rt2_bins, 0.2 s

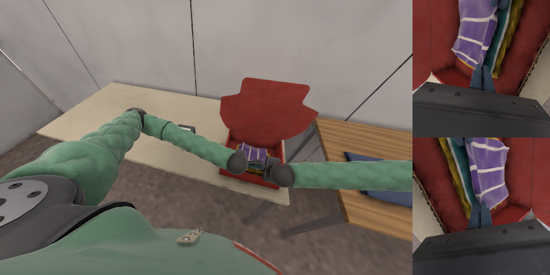R 567 -157 75, 61 12 -78, 79 0 61, 3. L 566 -35 75, 61 -12 -78, -79 0 -62, 3. Base. Head 17 49. Camera 137 21 716, 62 20 -76, 29 -96 0

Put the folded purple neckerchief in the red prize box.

0 127 128 128 128 128 128 246 127 128 128 128 129 128 246 128 128 128 128 128
